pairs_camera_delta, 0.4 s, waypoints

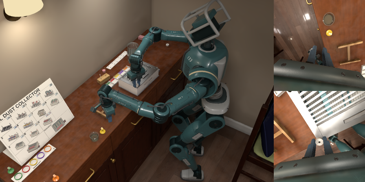R -1 -43 1859, 3 72 70, 79 -44 42, 24. L -156 154 1582, 3 72 69, -44 -61 66, 20. Base. Camera 1359, -4 -72 -70

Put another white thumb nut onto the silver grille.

R: position x=+0 y=+4 z=+3 grip=-24 | base forward=+0 left=+0 turn_left=+0.0
